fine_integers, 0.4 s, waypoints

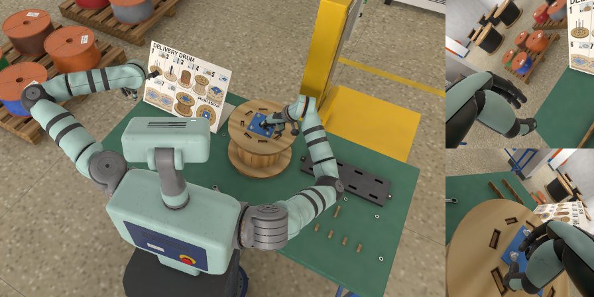R 504 -142 216, 0 -1 -100, 10 100 -1, 11, tips 15 22 90, 15 56 92, 6 36 59. L 398 377 348, 0 0 -100, -41 -91 0, 27, tips 13 -20 104, 18 -59 105, 3 -59 105. Base. Camera -332 -259 1289, 54 21 -82, 34 -94 -1
50390,-14167,21619,1508,31378,-84,1118,1452,2232,8999,1453,5597,9168,552,3623,5948,39793,37678,34819,30712,-6562,56,2651,1263,-1999,10396,1783,-5891,10513,334,-5930,10513,0,0,0

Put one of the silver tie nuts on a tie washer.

47226,-21936,22101,-5210,31055,-122,1202,1455,2194,9001,1420,5689,9164,552,3623,6247,39794,37636,34832,30713,-6561,51,2657,1270,-1993,10397,1781,-5893,10511,337,-5879,10508,-5,-6,0
